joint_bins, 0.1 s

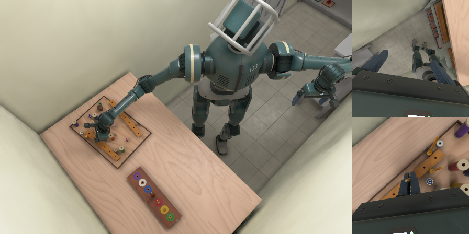R joints -13 44 42 78 25 -72 -146, 277 -750 77, 17 -48 -86, -95 -33 -1, 4. L joints 127 68 -83 123 -54 115 -117, 289 279 455, 0 0 -100, 0 -100 0, 110. Torso joints 508. Base. Camera 828 -302 1421, -45 0 -89, 3 100 -1

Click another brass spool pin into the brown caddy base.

132 127 120 136 126 124 133 0 128 128 128 128 128 128 128 255 128 128 128 128
